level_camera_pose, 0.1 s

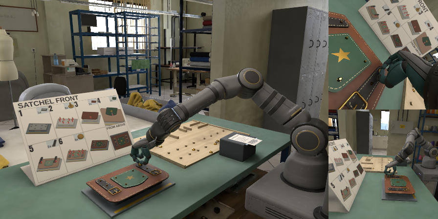R -90 406 829, -6 100 4, -81 -7 59, 0, tips 15 32 88, 16 47 90, 6 36 60. Base. Camera 450, 0 24 97, 100 1 0
R478602457494600504419493559000t500500500i500500500m500500500 B500500500

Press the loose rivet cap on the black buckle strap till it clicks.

R479596459494600504419493559011t500491503i499508502m499500502
